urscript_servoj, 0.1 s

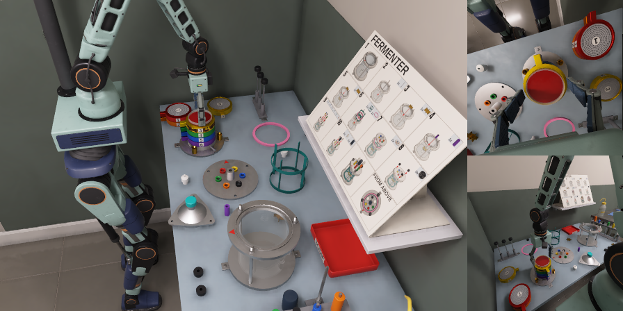R joints 8 23 21 134 -18 26 28, 363 65 143, -1 0 -100, 0 100 0, 103. Torso joints 430. Base. Camera 235 -1204 1065, 15 73 -67, 98 -20 0
servoj([0.1368, 0.3979, 0.3628, 2.3385, -0.3159, 0.4533, 0.4909])
rq_move(65)
set_torso([0.430])
set_base([0.000, 0.000, 0.0000])

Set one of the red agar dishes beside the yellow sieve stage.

servoj([0.1284, 0.4093, 0.3524, 2.3405, -0.3257, 0.4390, 0.4999])
rq_move(92)
set_base([0.000, 0.000, -0.0001])
